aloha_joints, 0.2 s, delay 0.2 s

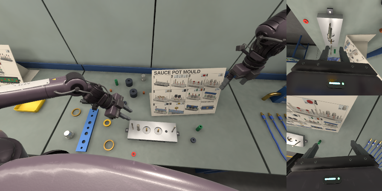R joints 116 33 -135 67 -70 31 93, 598 -330 1134, 0 0 -100, 48 -88 0, 110. L joints 64 75 -88 122 -44 9 47, 382 146 1028, 7 -63 -78, 100 10 1, 34. Torso joints 878. Base. Camera 127 16 1579, 57 13 -81, 21 -98 0
[1.113, 1.310, -1.528, 2.123, -0.768, 0.151, 0.819, 0.31, 2.029, 0.575, -2.364, 1.173, -1.223, 0.549, 1.618, 1.00, 0.878, 0.000, 0.000, 0.000]

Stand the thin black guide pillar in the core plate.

[1.315, 1.209, -1.469, 1.943, -1.236, 0.122, 0.739, 0.31, 2.030, 0.575, -2.364, 1.175, -1.223, 0.548, 1.619, 1.00, 0.878, 0.000, 0.000, 0.000]
